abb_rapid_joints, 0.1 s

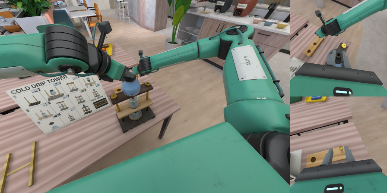R joints 105 37 -120 104 -135 49 83, 724 -170 921, 72 9 -69, 13 -99 1, 38. L joints 108 29 -84 127 -102 58 50, 452 -70 1122, 37 -62 -69, -85 -52 0, 19. Torso joints 576. Base. Camera 128 -26 1363, 61 -21 -77, -33 -94 0
T_ROB_R: MoveAbsJ [104.5,37.4,-120.1,103.6,-135.2,49.1,83.3], vmax, fine, tool0;
T_ROB_R: g_MoveTo 38.4;
T_ROB_L: MoveAbsJ [107.9,29.1,-84.2,127.2,-102.4,58.2,49.9], vmax, fine, tool0;
T_ROB_L: g_MoveTo 18.8;
Set_torso [576.1];
Set_base [0.0,0.0,0.0];

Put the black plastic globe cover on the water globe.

T_ROB_R: MoveAbsJ [104.4,37.4,-120.1,103.3,-135.2,49.0,83.2], vmax, fine, tool0;
T_ROB_L: MoveAbsJ [108.1,28.8,-84.3,127.0,-102.2,58.5,49.7], vmax, fine, tool0;
T_ROB_L: g_MoveTo 33.8;
Set_base [0.0,0.1,0.0];
